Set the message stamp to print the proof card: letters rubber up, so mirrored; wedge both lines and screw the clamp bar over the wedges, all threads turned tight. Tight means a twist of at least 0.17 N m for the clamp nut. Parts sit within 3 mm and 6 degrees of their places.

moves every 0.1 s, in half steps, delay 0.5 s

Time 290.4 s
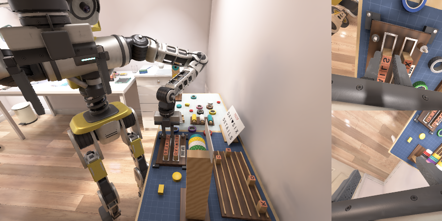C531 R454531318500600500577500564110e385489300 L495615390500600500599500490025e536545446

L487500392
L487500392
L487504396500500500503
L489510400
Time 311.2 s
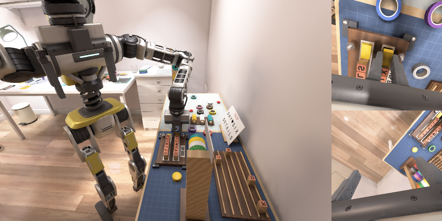C531 R452531335500600500570500572110e386489309 L506621396500600500599500490017e521547463

L500500500500500500510
L500500500500500500503
L502488499
L500466500
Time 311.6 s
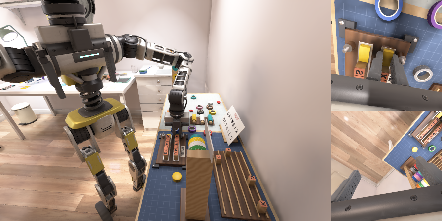C531 R452531335500600500570500572110e386489309 L506624396500600500599500490017e521548463

L502452514
L506452543500498500500e502464549
L512466567500496500504e495462572
L513486584500494500500e483468582
L514498592500492500503
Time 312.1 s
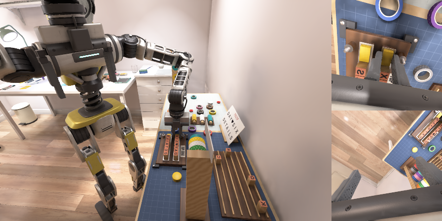C531 R452531335500600500570500572110e386489309 L506622396500600500599500490020e521546464

L514500597500494500500
L513500595500494500503
L515502594501494502500
L514504592501494502500
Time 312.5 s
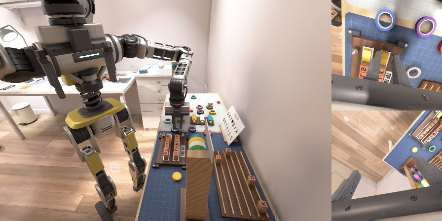C531 R452531335500600500570500572110e386489309 L508613407500600500600500492024e520539478

L514506586502494499500
L509512566502496499500
L507524536500498500500
L504524514500498500503
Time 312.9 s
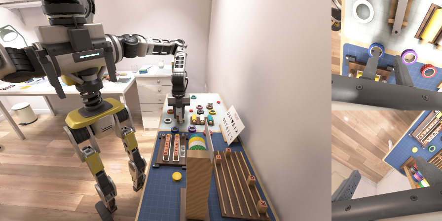C531 R452531335500600500570500572110e386489309 L511613428500600499600500497030e511531497

L501512502
hold
hold
hold
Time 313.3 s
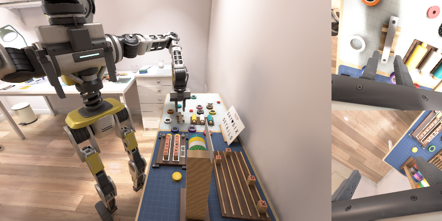C531 R452531335500600500570500572110e386489309 L513615444500600500600500501030e504525506

L500500500
hold
hold
L500524500
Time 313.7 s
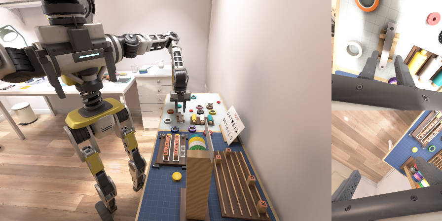C531 R452531335500600500570500572110e386489309 L514617445500600500600500502033e504525506

L500546500
L497548499
L500538500
L500520500
L500506500
L500500500
L500500500500500500467
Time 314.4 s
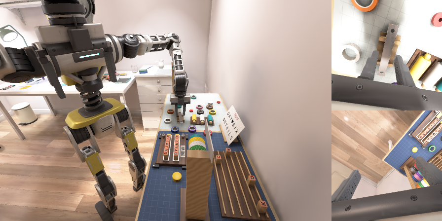C531 R452531335500600500570500572110e386489309 L513625445500600500600500502033e507528503

hold
hold
hold
hold
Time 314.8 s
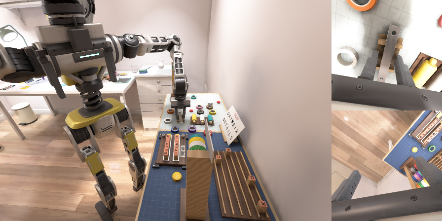C531 R452531335500600500570500572110e386489309 L513628445500600500600500502033e507529502

hold
L500472500
L499446498500496500500
L494438481500480500500
L488442464500462500500
L486464447500448500500
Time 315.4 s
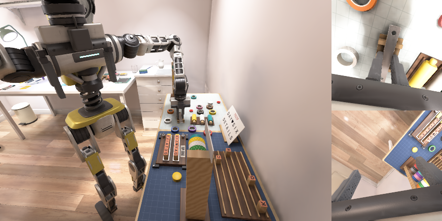C531 R452531335500600500570500572110e386489309 L513628445500600500600500502017e507529502

L483490437500440500500
L481500436500436500500
L483500436498436501500e534526448
L481500436498436501500e532524444
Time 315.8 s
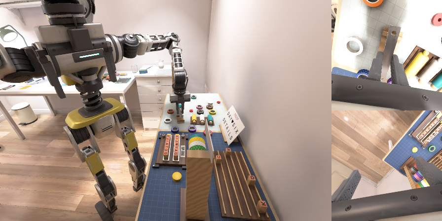C531 R452531335500600500570500572110e386489309 L513617442500600500599500512017e505526505

L483500436500434500500e529530441
L482500438500434500500
L482500438498436501500
L483500442498440501500
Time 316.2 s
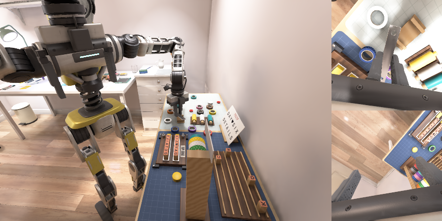C531 R452531335500600500570500572110e386489309 L509614429500600500583500555017e511532497

L486500447500446500500
L488502462500460500500
L492504477500476500500
L496504491500488500500
